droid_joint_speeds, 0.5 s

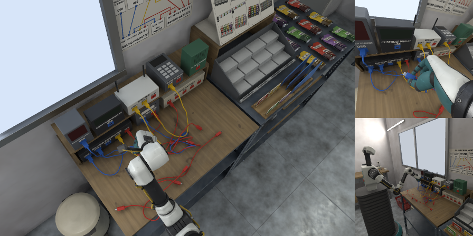R joints 35 7 112 -3 -104 45, 552 -278 1019, 24 28 -93, 75 -66 0, 3, tips 17 34 124, 16 60 125, 7 45 63, -10 43 56, -22 42 51. Torso joints 332. Base. Camera 162 -90 1967, 35 -37 -86, -67 -74 5

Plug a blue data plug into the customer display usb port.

[0.25, -0.27, -0.54, -0.61, 0.05, 0.47, 1.00, 0.000, -0.006, 0.002, -0.001, 0.008, 0.003, 0.000, 0.000, 0.000, 0.000, 0.000, 0.000, 0.000, 0.000, 0.000, 0.000, 0.000, 0.000, 0.000]
